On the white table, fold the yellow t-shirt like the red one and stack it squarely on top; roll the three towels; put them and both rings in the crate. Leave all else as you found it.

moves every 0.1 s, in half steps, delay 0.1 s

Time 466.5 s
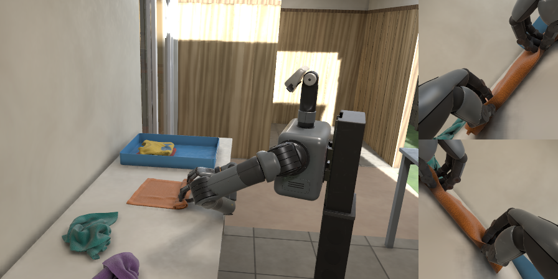C518 R483698673434574509426436482000t518541621i525559624m506557623r487556622e614653698 L478697632433574509567565463005t519458620i525437625m506437625r486442621e500641540

R509492496499500481500m500491497r500497499 L509496496496498480500t502477488m500513495
R511494496499500475500t504528486r500497499 L514496497496498474500t502476488
R514496499496500469500 L516494496496500469500e493484483
R516494498494500468500i498480491m500491496r500498500 L516494496496500469500i498521492r500502499e492482484
R516492498494502468500t504529485 L516494498496500469500e494486485
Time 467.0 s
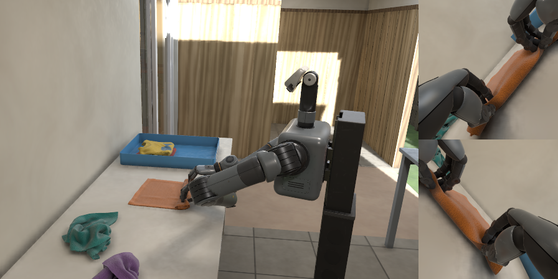C518 R486697672448585507415450483000t517541622i525558625m506556624r487553621e608638706 L481696631449586506578549462005t519458621i525437625m506438625r487443622e499639536

R518490497496502467500 L518490497496500467500r500502499e495488483
R523486497496502467500 L522484496496500467500t502474487i498521492m500512495e495486483
R525482497496500467500 L524482495496500467500e494484485
R524480495495500465500 L525480497496500467500m500512495r500502500
R513482495495502470500r500499500 L510482498496500469500
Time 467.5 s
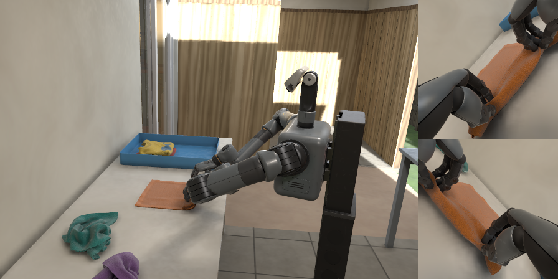C518 R493694671476597504404476484000t517541622i524558624m506556624r487552621e600614711 L487693630476597503589523461005t519460621i525439625m506439625r487444621e498635532

R496486500496502474500 L494486500496502474500t503473486m500512495r500502500
R486488501495502476500 L482488503497502477500
R481488501495502476500 L478486504497502477500
R483488500497502475500 L480486504497502477500
R485486500497502475500m500491496 L482486503496502478500t502472486i498520492
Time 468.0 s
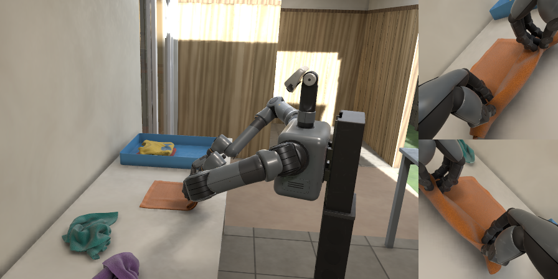C518 R493691671500600500401500486000t517541622i524558624m506556624r487551621e590600709 L487690631501600500591499459004t519460622i525439625m506440625r487445621e497631530

R489490500498502484500 L487492501498500484500
R496496500499502492500 L494496500
L500500500499500498500i498521492
Lm500512495r500501499
Lt503471486
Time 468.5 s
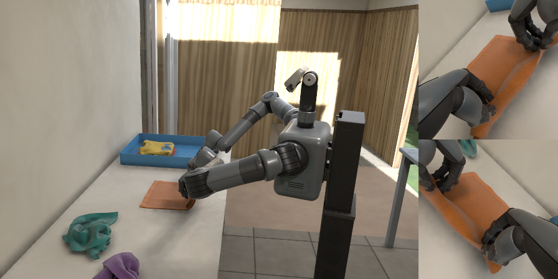C518 R491689672513599498402512487000t517540622i524558624m506556624r487551621e583594707 L485688631512599498590488458004t519460622i525440625m506440625r487445621e496629529

L499500498i498521491r500502500
R492500501498500494500e481486490 L489500500498500494500t503470485m500512495
R480500504497502486500e458482480 L475500503497502486500
R469500504496502480500 L468500506498502479500
R467502504497502475500 L464502506497502475500
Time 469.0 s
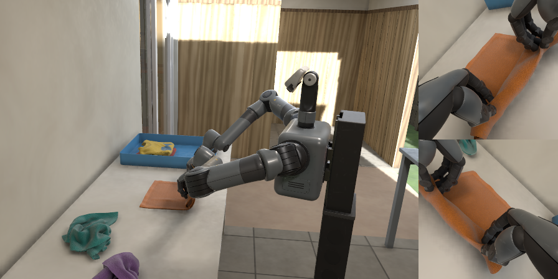C518 R489689672517598497402516488000t517540622i524558624m506556624r487551621e579592705 L483688631517598497589483458004t519461622i525440625m506441625r487447622e496629530

R467500504497502475500i498480492 L464502506497502475500e495486519
R470500505496502478500 L466500507497502477500
R470506505497504475500t504530485 L466502507495502476500
R468510506495504472500t504531484i498480491m500491496r500499500 L464508508495504472500
R465514505494502468500 L462514507495504470500
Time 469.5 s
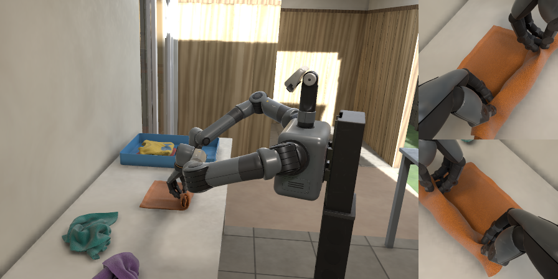C518 R482690674538592493408537489000t517540623i524557625m506555624r487551621e564594697 L474688633538592493582462458004t519461622i525440625m506441625r487447621e495626536

R465514505494502468500 L461514505494502468500
R472512505t504528487i499482493m500493497r500501500 L468510506t502473487i498519492m500511495
R478508504501502502500t502516494i499489496m500496498r500503500 L476506505501500502500t500486495i499512496m500507498r500498500
R485502506504500516500t500497500i500502500m500506501r499511500 L486502501504500516500t498503500i500501499m500499499r499492500
R491498504505500517500t500495501i500503500m500505501r500505500 L491500499504500520500t498505501i500500499r500495500
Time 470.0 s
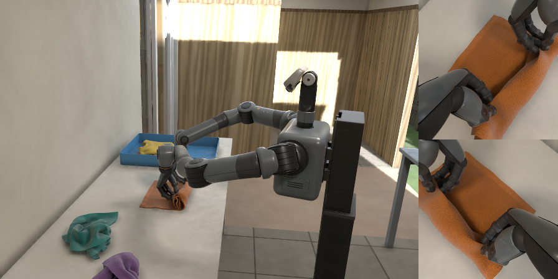C518 R474693675555583489416554489000t517539623i524557625m506555624r487552621e551604687 L466691634555583489573446457004t519461623i525440625m506441625r487447621e495627546

R493500503504500516500t500492501i500505500m500507501r499508500e515482511 L494502500502500516500t498509501i500496500m500496499r499492500
R492502501503500514500t499492501i500505500 L492504501503500512500i500497500m500498500r500496500
R492502501503500512500t499493500i500505500m500504500r499506500 L492502501503500512500t499509500i501494500m500494500r499493500
R494502502502502510500t500494500m500503500 L494502500502500510500t500503500i500498500m500498500r500497500
R492500501503500512500t500494500i500504500m500504500r500504500 L493500503503500512500t500503500i500496500m500496500r500495500
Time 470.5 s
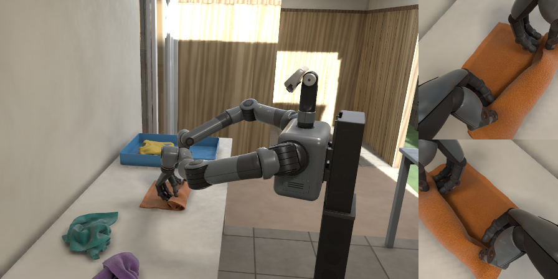C518 R471693675543590492410542490016t517530624i525563625m506563625r486562621e554601690 L463692635543590491579458456019t517472624i525436625m506436625r486437621e495627543

R488500503502500516500t500497500i500502500m500502500r500502500 L488500503504500516500t500499500i500499500m500499500r500499500e498494490
R486500503504500520500t500494499i500504500m500504500r500505500 L487502501504500520500t500502500i500497500m500497500r500497500
R488500503504500520500t500498499i500501500m500501500r500501500 L487502501504500520500t500499500i500499500m500501500r500500499
R488500503506500519500t500495499i500504500m500504500r500504500 L488502503505500517500t500503500i500497500m500497500r500497500
R486502503505500517500t500497500 L486502501505500517500r500497500
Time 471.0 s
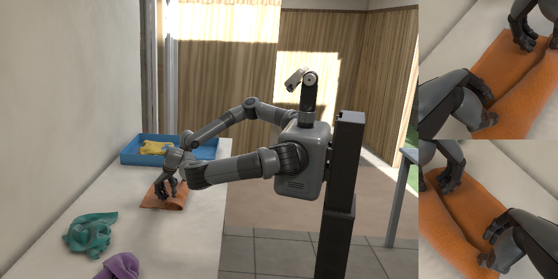C518 R468693676529596494405528491028t517522623i525567625m506567625r486568621e557600693 L459692635529596494585472455025t517474624i525432625m506432625r486433621e495627540

R488496503502500516500t500498500i500502500 L490494502502500516500t500503500
R494484500501500514500t500498500i500501500 L497484499501500514500t500501500i500501500m500501500r500500499
R500476500503498514500t500502501e516474509 L502478499503498514500t500501500i500499500m500499500r500499500
R502474499503498514500t500503501e516476509 L504476499503498514500m500499500
R500476500501498514500e517484510 L504474500503498514500i500499500m500499500r500499500
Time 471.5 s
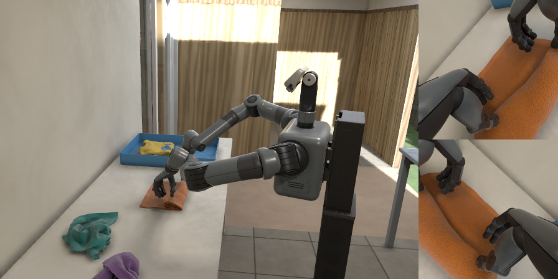C518 R465691676515599497401514491034t517519623i526570625m506570625r485570621e560596695 L457690636514599497588486455030t517477624i526431625m506431625r485430621e495627537

R500478500501498514500e520486512 L502476499503498514500
R501476502503500512500 L500476500503498512500
R500476500503498512500 L503478501503498512500
R508482499503498512500i500501500m500501500r500501500 L510482498503500512500i500499500m500499500r500499500
R525492497502500510500i500501500 L524492495502500510500i500499500m500499500r500500501
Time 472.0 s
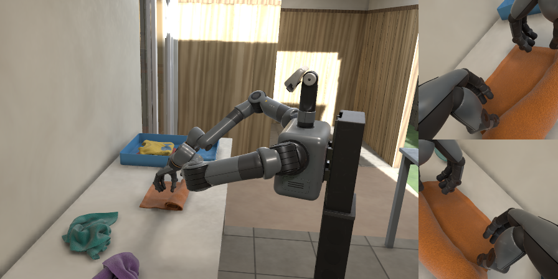C518 R464684676502600500401502490031t517522624i526570625m506570625r485570621e565592698 L457683636502600500590498456031t517477624i526430625m506430625r485429621e495625535

R534498493501500508500 L532496494501500508500t500501500r500499500
R535498495501500508500 L536498494501500508500
R535500495501500508500t500499500i500501500m500501500r500501500 L536500494501500508500i500499500m500499500e501500491
R535500495501500508500t500500499i500499500m500500499r500500499 L534500493501500508500i500499500m500500499
R534498493501500508500t500499500i500501500m500501500r500501500 L533496496501500508500t500501500m500499500r500499500
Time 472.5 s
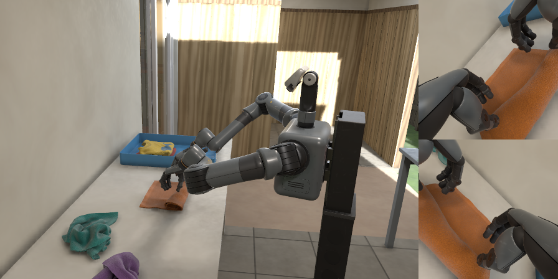C518 R472683675494600501401494490033t517522624i526571625m506571625r485571621e576596704 L465682634493600502590507456033t516478624i526429625m506428625r485428621e495626531

R535498495501500508500i500500499 L535500495500500506500m500500501
R535500495501500508500t500498500i500502500m500502500r500502500 L536498494501500508500t500501500i500499500m500499501r500499500
R535500495501500508500t500499500m500501500r500501500 L536498492501500508500m500499500
R526500494 L526500494500500506500
R512500497501500502500 L510500498
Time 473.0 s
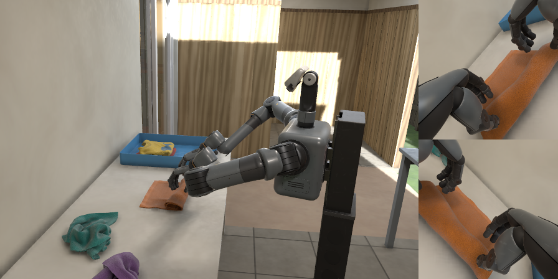C518 R481683674486599503402486490036t517521624i526573625m506573625r485573621e587601709 L474681633486599503589514456035t516479624i526427625m506427625r485427621e496628529

R502500499
hold
hold
Lt506498500i500495500m500499500
Lt532483497i502481500m500486503r499493501
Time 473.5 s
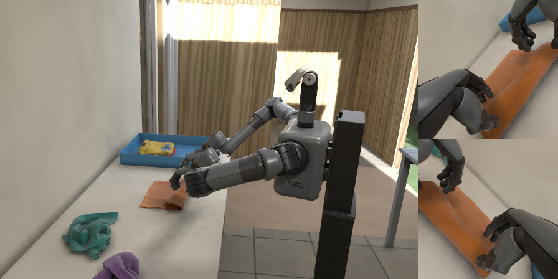C518 R482683673485599503402485490036t517521624i526573625m506573625r485573621e589601709 L475681632484599503589515457035t516479624i526427625m506427625r485427621e496628529

Lt550462484i505452489m500461502r498473501
Lt545444467i506443478m500440490r496453494
Lt516438457i505454474m500444481r494443479
Lt488451465i503478483m500459475r496457477
L502500499t484474481i501491491
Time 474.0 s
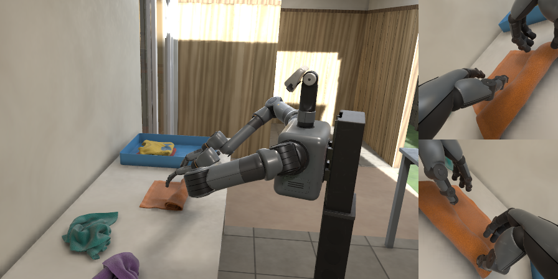C518 R482683673485599503402485490036t517521624i526573625m506573625r485573621e589601709 L475681633485599503589515457041t575424593i532367606m506367619r481380616e496628529

Li500496496m500492491r499492492
Lt496497498m500497496r500497496
Rt506503500i500505500m500501500 Lm500498497
Rt532518497i502519500m500512502r499506501 Li500499498m500497497r500499499
Rt549538484i505548489m500544500r498519501
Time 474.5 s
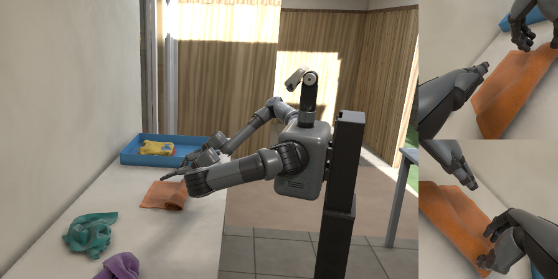C518 R482683673485599503402485490036t518521624i526574625m506573625r485573621e589601709 L475681632484599503589515456028t559397574i533357597m506349604r478356597e496628529

Rt545556467i506557478m500563489r495550492
Rt515562457i505546474m500561476r494561478 Lt501500500i500499498m500499498
Rt488549465i503522483r495546477 Lm500500499r500500499
Rt486525482i501508491m500515487r498521483 Lm500501501
Ri500504496m500506494 Lt498500500m500501501r500501500
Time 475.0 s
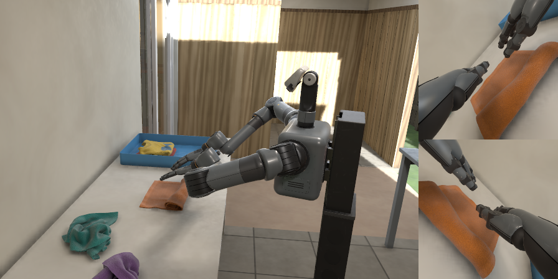C518 R482683673485599503402485490033t569593581i533639601m506647608r479637605e589601709 L475681632485599503589515456028t559397574i533359599m506346600r478356597e496628529

Rt496503498r500503496 Lt499500500r500500501
R506512500498498505500 L507510497501498504500t499500500
R516528496497498514500i500501499 L519528494507496512500
R524540495497498519500i500501498 L528540493511496517500r500500499e509530496
R526542496495498519500 L531542492511496517500r500498498
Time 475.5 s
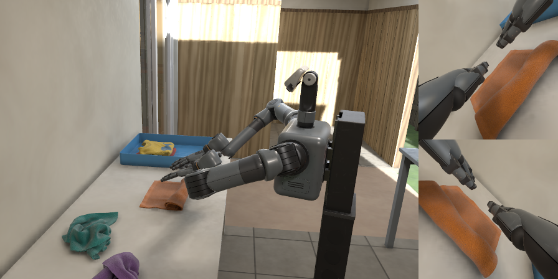C518 R484685673480598502403480489029t558603574i533643596m506653602r478644597e591605710 L477684632481598505589520458027t558397574i533359599m506347602r478355597e497631529

R526542496495498519500 L529540491511496517500
R525542497495498519500i500501498 L529542491509494518500r500499498
R523544493495498519500i500501498 L529542491509494518500r500498498
R525544492495498519500i500502497 L529542493511496517500
R519540494497498519500i500502497e554588474 L522538496510498513500r500499498e514528507
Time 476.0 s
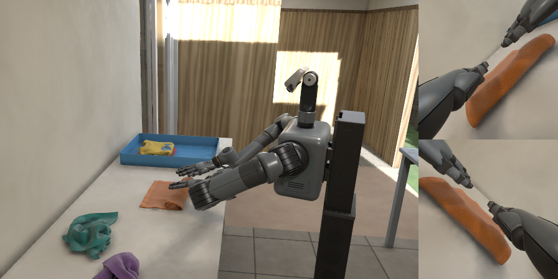C518 R490696671463593496408463489027t558603574i533641599m506653602r478644597e605626710 L484695630464592513586538465027t558397574i533359599m506347602r478357598e500641529

R509534501497498514500 L509532496506498510500r500498498e510518509
R500530500498498512500 L502530499504498509500e508516510
R500530500498500512500 L499530498504500509500r500499498
R499528496498500512500 L500528500504500511500r500498498
R500528500500500511500 L502528499504500511500
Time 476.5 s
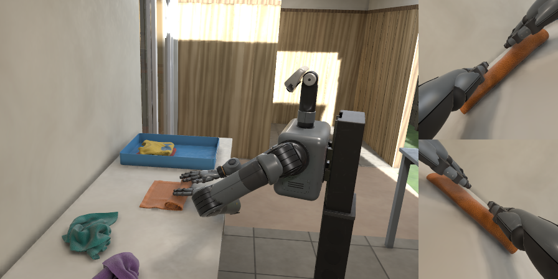C518 R491705670451587493414450489027t558603574i533640600m506653602r478644597e616648701 L486704629454587518581549469027t558397574i533359599m506347602r478356598e503647531

R498524505 L494522500r500499498
R488516507499502503500 L483512500r500498498
R478506504 L477504503
R475502503 L475504503r500499498
R475502501i500504495 L475502503r500498498e493488503
